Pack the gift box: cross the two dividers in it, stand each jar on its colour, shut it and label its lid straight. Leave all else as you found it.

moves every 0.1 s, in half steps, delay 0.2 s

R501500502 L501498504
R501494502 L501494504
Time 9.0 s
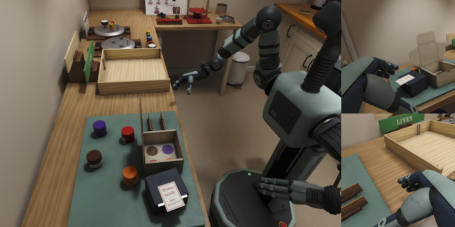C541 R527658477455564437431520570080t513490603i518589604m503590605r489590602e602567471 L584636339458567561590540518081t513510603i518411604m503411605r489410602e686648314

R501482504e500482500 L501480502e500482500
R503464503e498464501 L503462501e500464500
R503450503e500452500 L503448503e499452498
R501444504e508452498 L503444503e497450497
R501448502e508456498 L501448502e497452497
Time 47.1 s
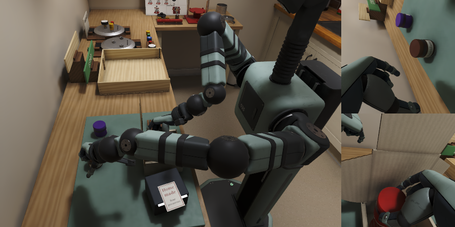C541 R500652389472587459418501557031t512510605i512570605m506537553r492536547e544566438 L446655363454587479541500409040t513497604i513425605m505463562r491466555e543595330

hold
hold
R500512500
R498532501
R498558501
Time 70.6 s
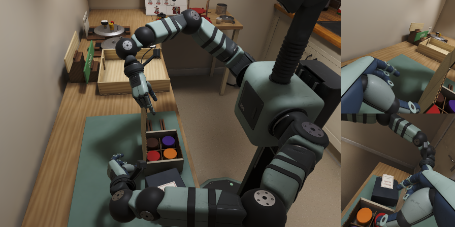C541 R500620399545590499500499400039t513504605i512574606m505537562r492534555e530574477 L482644361539547579591495458040t513497604i513425606m505463562r491466555e558609306

R533538506502500520500
R529546506503500522500
R525550505503500522500m500501500
R524546503503502522500
R522546504501502523500m501501500r500500501
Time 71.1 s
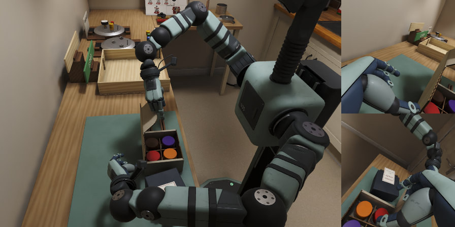C541 R507628400525597499500499400039t513504605i512574606m504536562r492534555e535569484 L482645362539547579591495458040t513497604i513425606m505463562r491466555e558609306

R518546503501500525500
R511546503503500522500
R506542500502500518500
R511518501502500512500m500501501
R523490506
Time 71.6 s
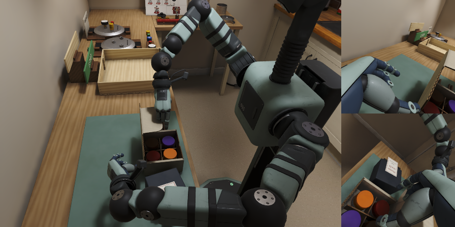C541 R510639401505600499500499400039t513504605i512574606m505537562r492534555e538567486 L482644361539547579591495458040t513497604i513425606m505463562r491466555e558609306

R533462519500500500500
R535446537r499501500
R518434564496506493500
R494432581493512483500m500499499
R471448582487522471500
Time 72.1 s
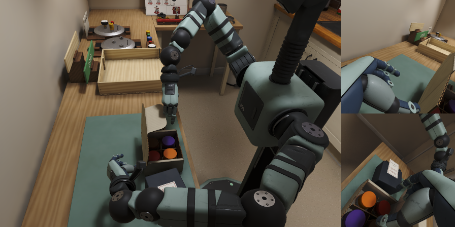C541 R516630408505600499498499400040t513504605i512574606m505537563r491534556e546564495 L482644361539547579591495458040t513497604i513425606m505463562r491466555e558609306

R457468572482528462500r501499500
R449486560481532458500
R445496551481532458500
R438508542481532458500
R431520534481532458500
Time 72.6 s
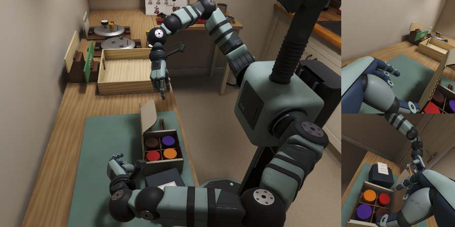C541 R505622425534592479472489405039t513504605i512574606m505536562r492534556e546574510 L482645362539547579591495458040t513497604i513425606m505463562r491466555e558609306

R422536524482532457500
R413548517484530457500
R409554510484530457500
R409556505485532459500
R419556502484530461500
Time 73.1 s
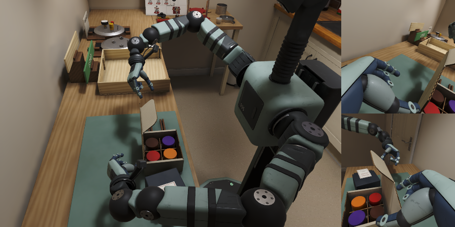C541 R484631430557568454442493419039t513504605i512574606m505536562r492534556e534591508 L482645362539547579591495458040t513497604i513425606m505463562r491466555e558609306

R437556499485526465500
R470546492491518478500
R502530485
R511514488
R509504495
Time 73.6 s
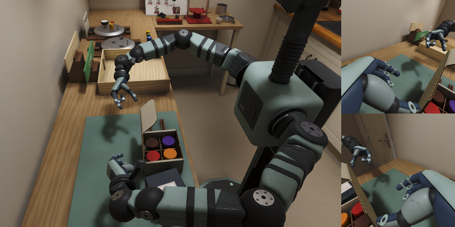C541 R471643428561548437428502431039t513504605i512574606m505536562r492534556e527605504 L482645362539547579591495458040t513497604i513425606m505463562r491466555e558609306

R504500499500500500500
hold
R502498499
R508496493500500500500 L507500510
R517498486499500498500 L512500519
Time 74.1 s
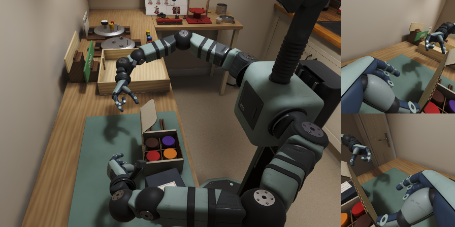C541 R472644427561548437428502431039t513504605i512574606m505536562r492534556e527606504 L482644362539547579591495458040t513497604i513425606m505463562r491466555e558609306

R521498485499502498500 L517498520499498503500
R524498488500504500500 L520498517499496503500
R525498494500506500500 L523498512500494500500e516512484
R529500499502508499500 L526500511500492500500
R533498498501510502500 L531500511499490503500t501498500
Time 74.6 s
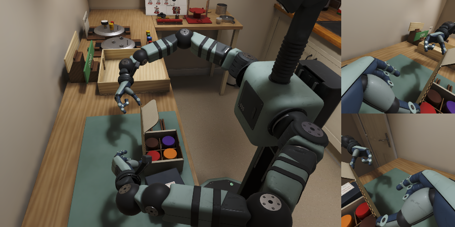C541 R476643424560547436426503433041t512502605i512574606m505536562r492534556e529605507 L485645366537548580592495461041t512498604i513425606m505463562r491466555e562610303

R537496497499512504500 L534498515499488504500t502496501
R538496494500512506500t502504500 L535496518498486507500t503495501
R539496490499514509500t504505500 L534494521499486509500t505494501
R538496486499514509500t506506501 L531494526499486509500t506492501
R534496483499514509500t506507501e520510523 L528496529499488509500t506492501
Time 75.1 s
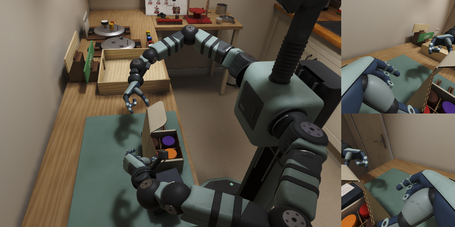C541 R484643423551549430419500441043t509500604i512574606m505536562r492534556e536604516 L493644369526550582595499470043t509500604i513425606m505463562r491466555e571611296

R529496478499510509500 L520496531499490509500t506493501
R523496474499508509500t504504500 L514496531500492508500t505494500
R518496471499504509500 L508498533500494508500
R516496470499502509500t502502500 L506498532499498509500
R512496471499500509500 L503496530499500509500t501497500
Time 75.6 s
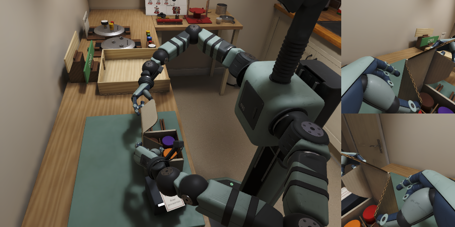C541 R491642418541552425415493448037t514506604i512575606m505536562r492534556e539605519 L497644377516553584597506478038t515495605i513425606m505463562r491466555e575612294

R513498473499500509500t501501500 L503496529499500509500t500497500
R516500484498500513500i501499500 L511500522498500513500t500497500i500501500
R524502495496500520500t500501500 L521502512498500520500
R528506502495500525500t499502500 L527506506497500524500t499498500
R530508503495500525500t499502500 L529508506496500526500
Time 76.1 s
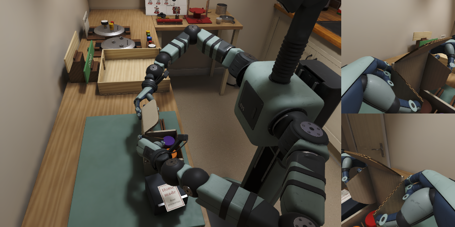C541 R494642413535555424417482448039t515504604i512576605m505536562r492534556e539605519 L498644382510556583596516478039t515495604i512424605m505463562r491466555e575613294

R530512503497500524500 L529514506497500524500i501501500
R530518503496500522500i501498500 L529518506496500522500t499499500
R528522504496500520500t499501501 L528522504496500520500
R526524504498500520500i500497500 L528524504498500520500
R525524505497502518500t499501500 L526526502497500518500
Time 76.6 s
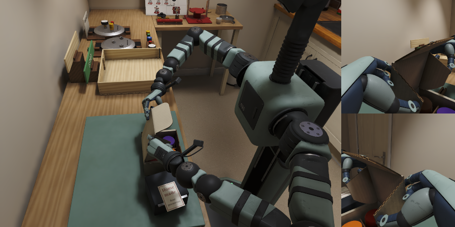C541 R501646414523558422422463449040t513504604i513576605m505536562r492534556e543610523 L505647384497559580591536477039t513495604i513424605m505463562r491466555e581616292

R524526503497500518500 L522526504497500518500t499500500i500502500e513522496
R521526502497500518500 L520526504497500518500e513526496
R520526502498500515500 L520524504498500515500e508522500
R513516502499500509500 L513516502499500509500
Li499501500
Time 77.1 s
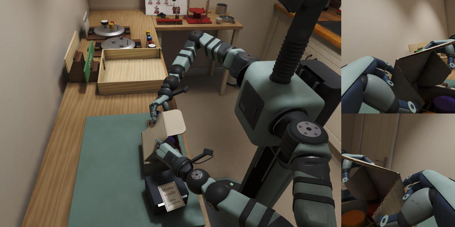C541 R506653415514559420429450451039t512504604i513575605m505536562r492534556e545615525 L511654384488560579584549476039t512496604i513425605m505463562r491466555e585622291

Ri499498500 Lt501500500
Rt501501500
hold
Li500501501
R501498497t502502500 Lt501500501
hold
Ri500499501 Lt502499500
Lt501495500i500503500
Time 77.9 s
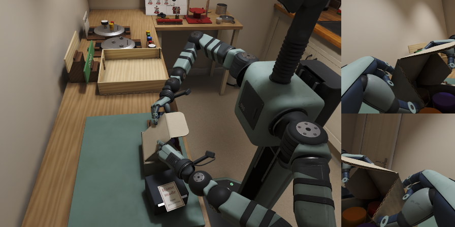C541 R506653415513559420429449451040t512503604i512575605m505536562r492534556e545615525 L511655384487560579583549476040t512496605i512425606m505463562r491466555e585622291

Rt502503501 Lt501489500i501509500m500500497r500500498
Lt501484499i501515499
Rt502503500 Lr500500497
Rt501507500i501497500 Lm500500497
Rt500512500i501492500m500500498r500500498 Lr500500498
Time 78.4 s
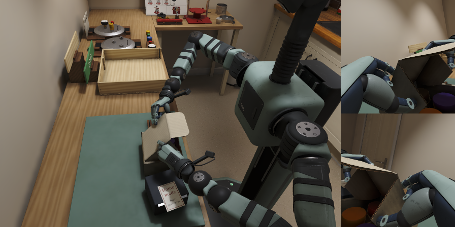C541 R506653415513559420429449451039t513504605i512574606m505536562r492534556e545615525 L511655384487560579583549476026t512485604i513430606m505463560r491466553e585622291

Rt500499500i500502499m500500501r499500500 Lt501499500i501506500m500500497r500500498
Rt500496500m500500501 Lt501501500i500504499m500500497r500500498
Rt501493500m500500501r500500501 Lt501502500i500503499m500500498r500499499
Ri500502500 Lt501502500i500501500m500500501
R504500499 Lt501502500r500499501
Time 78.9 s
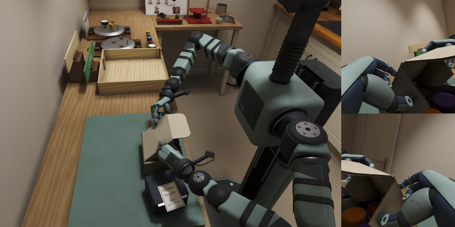C541 R506653415513559420429449451039t512504605i512575605m505536563r491534555e545615525 L511655384487560579583549476024t512485604i513432605m506463555r491466550e585622291

Lt501499500i500503500m500500503r500500502
Li500503500
Lt501499500m500500502r500501502
R503496501501498496500t502500500 L504496501501502496500i500502500m500500502
R502490508507492481500 L507490496500506481500r500500502
R502482512511488467500t502501500 L508482491499510465500
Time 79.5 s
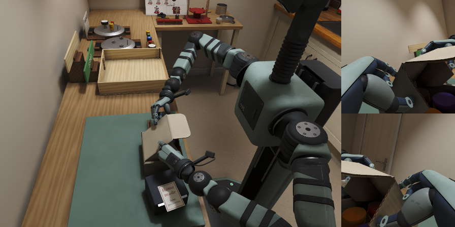C541 R506653414513559420429449451042t512502605i513576605m505536562r492534555e545615525 L511655384488560579584549476026t511486604i513432605m505463559r491466552e585622291

R504476511512488458500 L510476491503510455500m500500501
R505476509512494452500t500502500 L510474493505506450500
R508474506511500446500t499501500 L511474495508500445500t500505500i500499500m500500502r500501502
R510472505509504441500t499501500 L510472499509496441500t500508501i500494500
R511472503508506439500 L511470501509496441500t500510501i500491500
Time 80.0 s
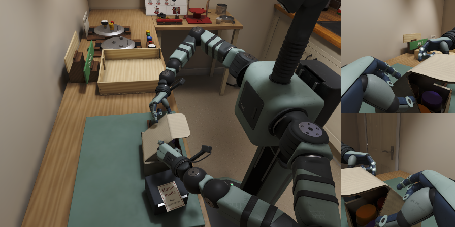C541 R507649417539557428422480441040t514503604i513576605m505536562r492534555e545607524 L514650382514557581594518471025t512486604i512433605m505463561r491466554e584615291

R509472503511508440500 L509472501509494441500
R507476502509508443500e491488490 L506476500509492443500
R504482501508510445500e488498489 L503480501510490445500i501500500
R499488498507514450500e489498491 L499486503507486450500i500501500
R501492496506520458500i500499500 L499492504506480458500
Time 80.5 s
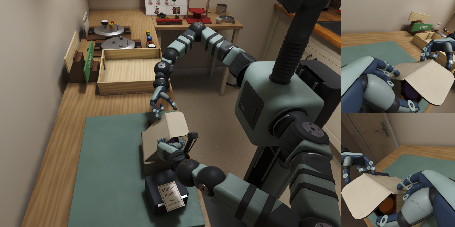C541 R510642418561536429421528446040t513503604i513576605m505536562r492534555e543603522 L516643382535536587592470476040t512496605i512424605m505463562r491467556e580611292

R505498490504530480500 L503498510502468479500
R512502486504538499500 L507502517497462497500
R515504487502534512500 L510504518495466510500
R512506492500524519500 L508506512493476519500
R509510495498514526500 L506512506494488527500i500501500e513520494
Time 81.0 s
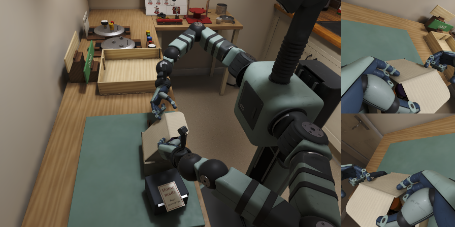C541 R510641415548527417418548468040t513503604i513575605m505536562r492534555e545604524 L515642385519527594587451497040t512496605i513424605m505463562r491467556e582610292

R506512500496506533500 L507514502494496533500
R506514500495500537500 L508514500495498537500
R509514501495498537500 L509514501495500537500t500500499
R509518501495498537500 L509518501495502537500
R506522500494500535500 L505522503495502537500
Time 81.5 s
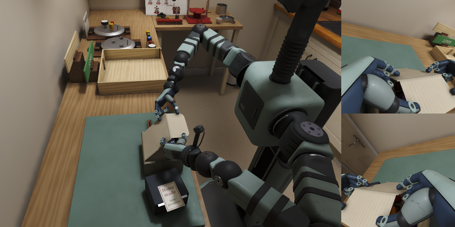C541 R512644414533534412406522474040t513503604i513575605m505536562r492534555e548608527 L516645386502535594597476507039t513496605i513425605m505463562r491467556e587615290

R502528499494500535500 L503530501495500537500
R498532501494500535500 L500534500496498533500
R494534500494500529500 L497534497496498526500t499500500
R494530500496500520500t498501500 L493528498496500520500
R498516501499500511500 L496516499t498500500
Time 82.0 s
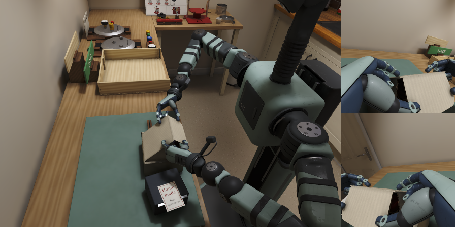C541 R512651414521538410404491473040t514503604i513575605m505536562r492534555e548616527 L517652386491538592600507507040t514497604i513425605m505463562r491467556e589622290

Rt497502500
hold
Lt498498500
R500502500t497502500 L500502500501500502500
R496508499 L498508501501500504500t498498501
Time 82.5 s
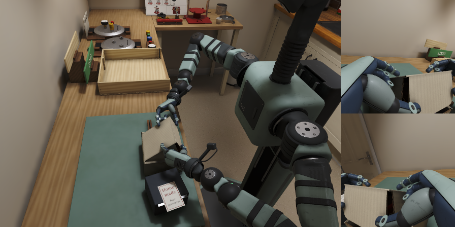C541 R511654414519538409405484474040t513503604i513575605m505536562r492534555e547617527 L516655386489539591599514506041t513498604i513425605m505463562r491467556e588624290

R496516499499500503500t497502500 L496514501500500506500
R500520500497500509500t497503500 L500518500499500509500
R507524502498500513500 L507524502497500511500
R509524503498500513500 L511526501497500511500
R512520505500502508500 L513522500498500507500
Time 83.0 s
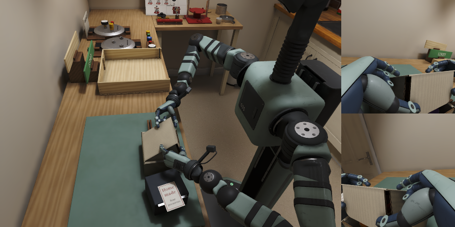C541 R510657414517537409406480474040t513503604i513575605m505536562r492534555e546620526 L515658386487539591598519506040t512497605i513425605m505463562r491467556e587626290

R519508509508502500500 L521510500494498495500t499498499
R526498511515500489500 L527498498489500485500
R526492511521496479500t500503500 L527492500485504473500t500499499
R525494507526492475500t501500500 L525492500484508467500t501501500
R520498504528488475500t502498500i499497500 L521498500482512468500i499503500
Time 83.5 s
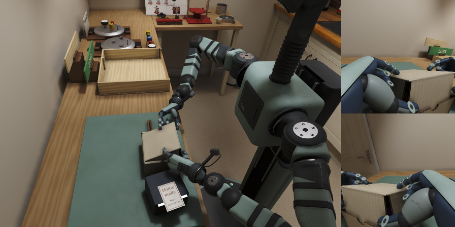C541 R514660416517544412405482473039t510505604i513577605m505536562r492534555e549618528 L520661386488544589599516505039t511495604i513423605m505463562r491467556e590624289

R516502503526488477500 L517502501482514470500i499503500
R516506503527486479500e483470486 L515506502480514471500t501501500i499503500
R516508503526486482500i500497500 L515508502480514475500
R512510505523486487500 L515510500479514481500i500503500
R509512503521486493500i500498501 L511512501481514487500i500502501e469490510
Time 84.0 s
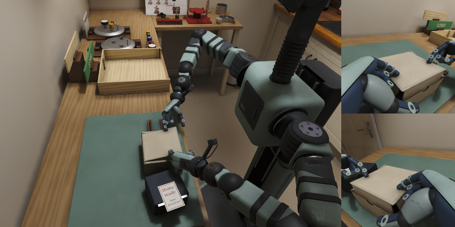C541 R519661418536558427408509462039t512504604i512575605m505536562r492534555e547609526 L525662386511558581599489494040t512496604i512425605m505463562r491467556e585616290

R509514501520486496500 L509514501484514490500
R509510501518488497500 L508510500487512492500
R505496503 L505496496
R502480506i499500500 L505480494496502499500
R501460510i500501499 L505460490i500499499
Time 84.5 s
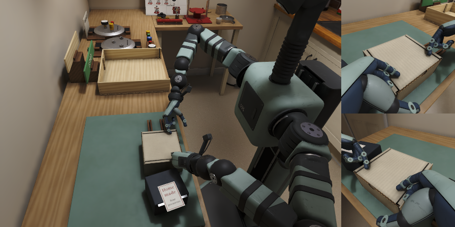C541 R522664419547567443414522454039t512504604i513574606m505536562r492534555e542604522 L527665385527567570596477485039t513497604i512427606m505463562r491467556e579613292

R500452515i500502499 L505452488i500498499
R502460512 L505460490
R500474508 L503474495
R501488502 L501488497
R500496500
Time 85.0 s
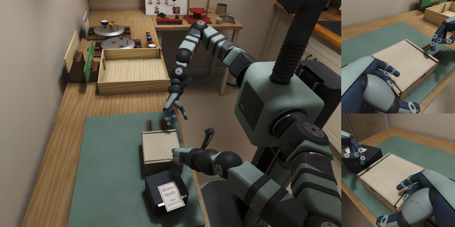C541 R522655421547567443414522454039t512504604i512575605m505536562r492534555e547601524 L528656383527567569596477485040t513497604i512425605m505463562r491467556e583609292

hold
hold
L500494492500498494500t500497500i500504500
L496488480502496487500t500494500i500506500
L493478463502492474500i500506500
